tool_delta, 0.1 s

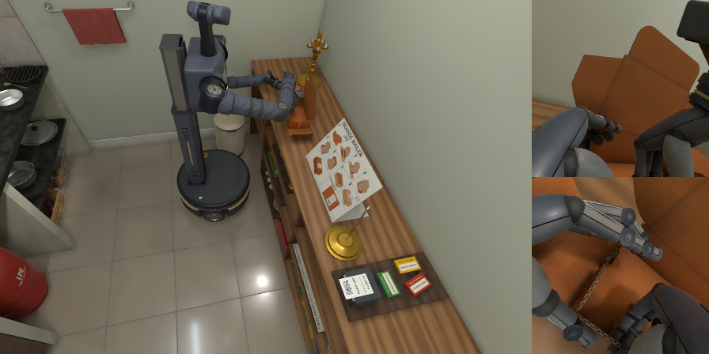R 204 1151 1395, -43 90 -6, 89 44 12, 0, tips 15 37 123, 20 52 124, 4 53 122, -12 51 120, -28 52 109. L 236 1113 1445, 22 31 -92, -94 33 -12, 89, tips 19 5 125, 21 -100 126, 4 -97 126, -11 -98 121, -28 -98 106. Base. Camera 1186, 6 80 60, 100 -7 0

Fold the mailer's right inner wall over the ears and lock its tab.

R499501504503500500500t503526489i500481490m501494497r500497499l500500500 L497498502500500499498t496499500i500498499m500500499r498502500l501502501
